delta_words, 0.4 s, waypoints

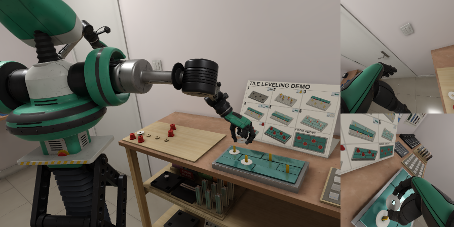R 247 469 892, 2 100 0, 89 -2 -46, 34, tips 16 16 124, 24 66 126, 6 64 125, -10 43 56, -22 42 51. L -380 118 1343, 0 100 0, -18 0 -98, 96, tips 15 12 123, 21 -106 124, 4 -106 125, -13 -107 122, -28 -104 102. Base. Camera 1412, -4 33 94, 99 13 0

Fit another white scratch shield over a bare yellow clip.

R right 74 down 3 near 77 tipaway 1 ccw 22 tipright 1 close 15t501512498i499493499m500496499r500500500l500500500 L right 0 B500500500
